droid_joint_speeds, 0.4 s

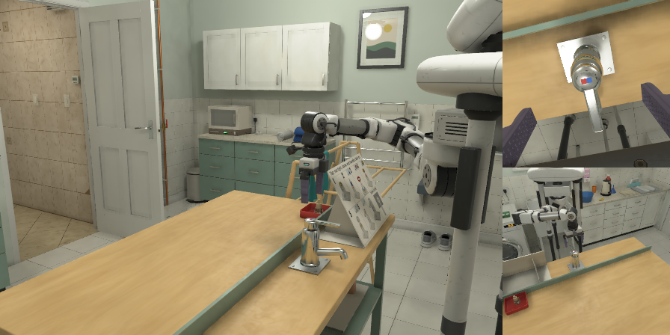R joints 43 98 -75 125 -74 97 -119, 592 132 1055, -1 1 -100, 39 -92 -1, 110. Torso joints 682. Base. Camera -261 1020 1407, 78 -59 -21, -61 -80 0

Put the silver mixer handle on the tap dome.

[0.01, 0.11, 0.03, -0.03, 0.10, -0.03, -0.03, 0.00, -0.001, 0.000, 0.000, 0.000]
